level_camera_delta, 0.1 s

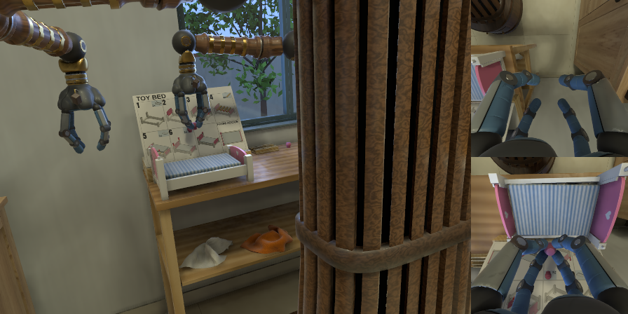R -167 175 1163, 1 100 -1, -91 1 42, 18, tips 0 -18 179, 20 0 179, 0 20 179, -18 0 178. L -459 180 948, 0 100 0, -42 0 -91, 61, tips 0 40 178, 40 0 179, 0 -41 179, -40 0 178. Base. Camera 1144, -2 26 97, 100 8 0

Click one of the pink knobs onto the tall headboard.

R460497487500500501485t501517490i473502483m502474484r521500487 L500500500500500500499i501501501m501500499r500500500 B500500500
